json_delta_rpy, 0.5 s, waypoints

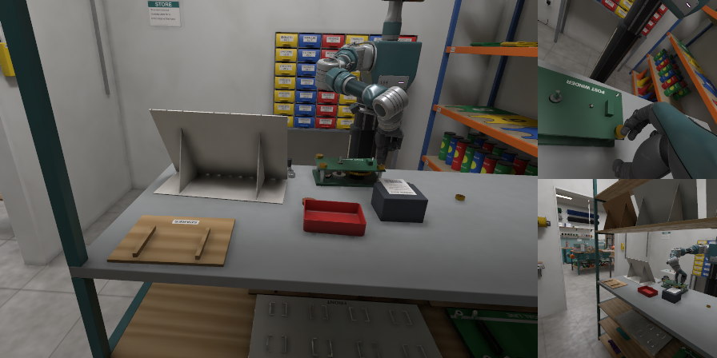R 564 -180 118, 1 1 -100, -86 51 0, 35, tips 14 22 124, 23 71 125, 7 72 126, -10 40 66, -22 39 60. Base. Camera 1533 -607 455, -92 6 -39, 5 100 2

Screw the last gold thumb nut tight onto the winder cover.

{"arm": {"position": {"x": 24.8, "y": 90.2, "z": 1.3}, "rotation": {"roll": -1.1, "pitch": -0.2, "yaw": 60.6}, "grip": 0.37, "thumb": {"thumb_x": 0.1, "thumb_y": 0.0, "thumb_z": 0.0}, "index": {"index_x": 0.0, "index_y": -0.1, "index_z": 0.0}, "middle": {"middle_x": 0.0, "middle_y": -0.7, "middle_z": -0.1}, "ring": {"ring_x": -0.1, "ring_y": 0.3, "ring_z": -0.6}, "little": {"little_x": 0.3, "little_y": 0.0, "little_z": 0.1}}, "base": {"forward": -0.1, "left": -0.1, "turn_left": 0.0}}
